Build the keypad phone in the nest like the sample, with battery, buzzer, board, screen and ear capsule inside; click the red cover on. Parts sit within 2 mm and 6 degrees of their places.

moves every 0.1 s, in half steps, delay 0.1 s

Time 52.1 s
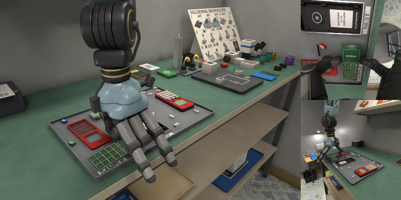C526 R486582356505600504565499424048t500463658i530624657m500534660r470625657e487399374

R500500500t500501500m500498500
Rt500504500m500495500
hold
Rm500495500
Rt500499500m500498499r500499500
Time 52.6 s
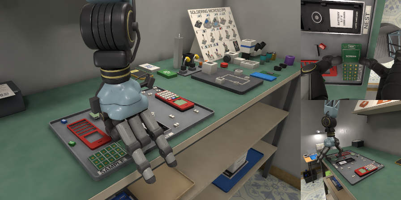C526 R486582356505600504565500424043t500465658i530624657m500532660r470625657e487399374

Rt500499500i500494505m500497499r500496503
R500502500t500502499i500493506m500494498r500495505
Ri500492506r500497503
Ri500492506r500499501
Ri500492506r500498501
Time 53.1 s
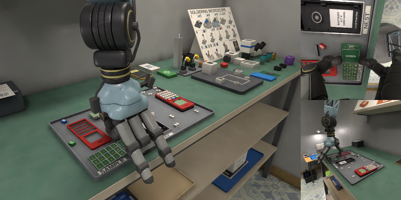C526 R486582356505600504565500424041t500466658i530618662m500530660r470618663e487399374

hold
R500500500i500496503
Rr500496503
R500496500i500498501r500494504
R500490500
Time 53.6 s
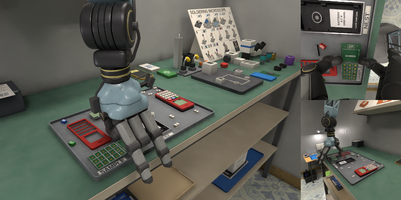C526 R486582356505600504565500424041t500466658i530610668m500530660r470615664e487399374

R500488500
R500488500
R500492500
hold
hold
